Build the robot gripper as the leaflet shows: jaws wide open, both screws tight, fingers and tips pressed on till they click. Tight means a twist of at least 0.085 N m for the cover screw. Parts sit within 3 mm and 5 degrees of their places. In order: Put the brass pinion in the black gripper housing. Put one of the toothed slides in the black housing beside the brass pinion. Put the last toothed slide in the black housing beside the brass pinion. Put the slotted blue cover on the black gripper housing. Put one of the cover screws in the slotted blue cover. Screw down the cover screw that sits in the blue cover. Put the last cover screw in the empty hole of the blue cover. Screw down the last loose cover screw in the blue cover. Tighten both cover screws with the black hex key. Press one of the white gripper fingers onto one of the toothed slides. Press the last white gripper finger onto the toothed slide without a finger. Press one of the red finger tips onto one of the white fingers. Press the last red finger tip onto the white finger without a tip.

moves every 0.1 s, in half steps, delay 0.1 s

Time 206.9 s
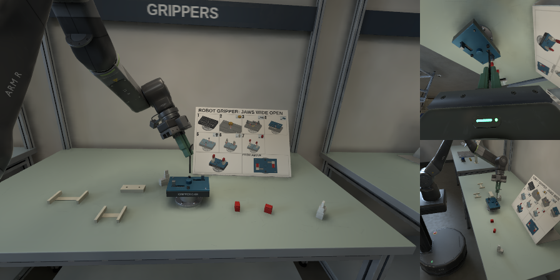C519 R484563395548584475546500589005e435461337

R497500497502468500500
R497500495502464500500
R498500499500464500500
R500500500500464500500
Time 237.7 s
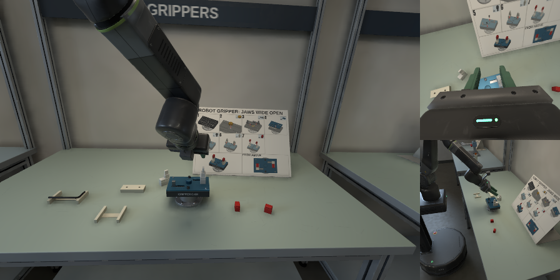C519 R487561393515564576598501480046e451444305

R469500508500514500500
R481504505500508502500
R481504505500508502500e501502504
R478508502499508502500e495502505
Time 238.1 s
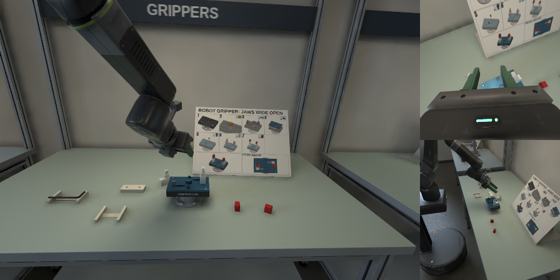C519 R479561396524564573594502467048e446443306

R479510497497508503503e478500512
R481500505500506500500e469500516
R483494513504508499500e476502512
R478500510502510500496
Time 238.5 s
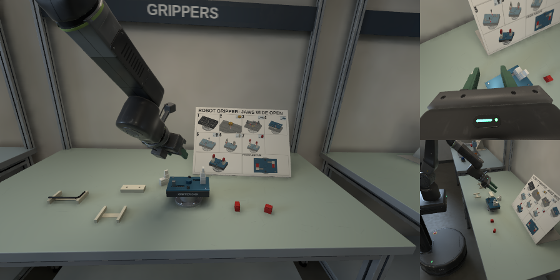C519 R474562396527565571592503462051e442443308

R458516513500520500500
R433530521500530500500
R426542525500536500506
R435550521500536498500
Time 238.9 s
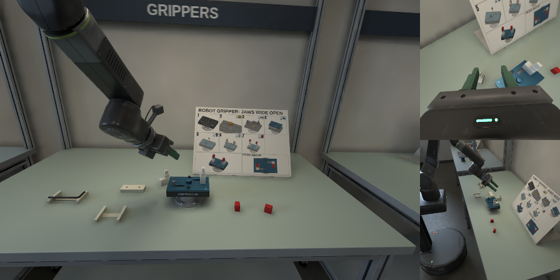C519 R465566400538565566585503448050e436446314

R456554515499532496500
R474552513499528496500
R489540507498520499500
R498526500498510499500
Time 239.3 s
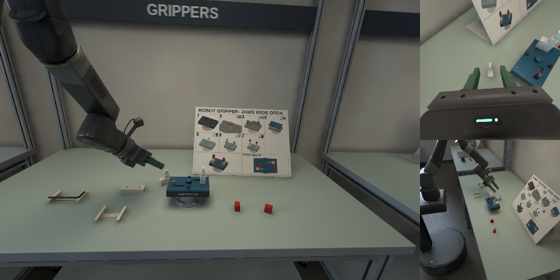C519 R455577404555564554570501428047e426455330

R501512498500504500500
R502504500500502500500
hold
hold
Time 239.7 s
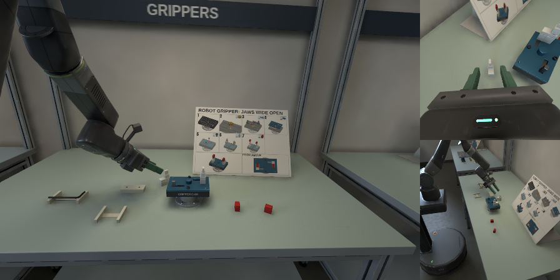C519 R454581405558564550566500425047e425458334

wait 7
R501500498
hold
hold
hold
R507508504500500500496
R515520509500500500492
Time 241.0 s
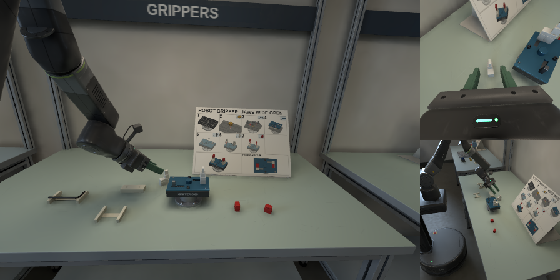C519 R455581405558564550566500425047e425458334

R518532512
R515540511502498500500
R510542506
R504538501
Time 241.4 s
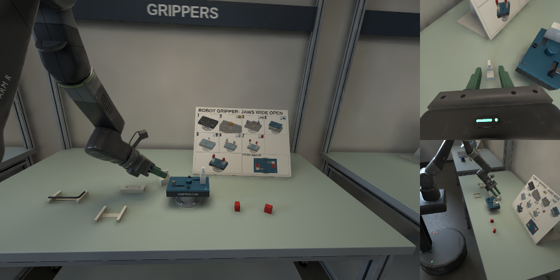C519 R458588407558564551566500425039e427463340

R502526500
R500516498500500500503
hold
R500502498
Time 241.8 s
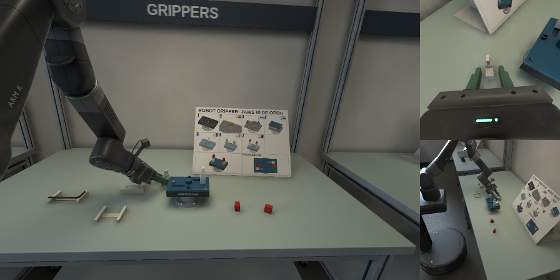C519 R459595408558564551566500425039e426468345

hold
R500498498500500500495
hold
hold
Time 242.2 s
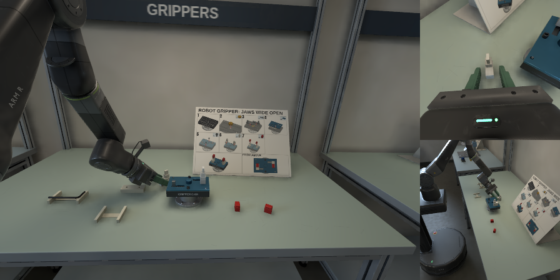C519 R459595408558564551566500425042e426468345

hold
R500498498500500502463
hold
hold
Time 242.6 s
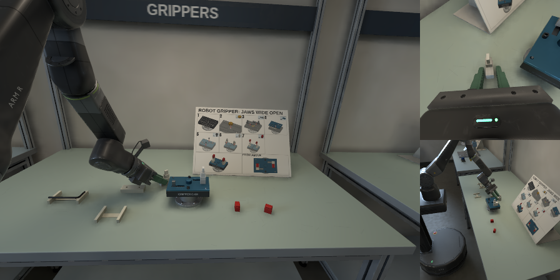C519 R459595408557564551566500425018e426468345

R501500498
hold
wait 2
R499488496500498500500
R498472490500496500500
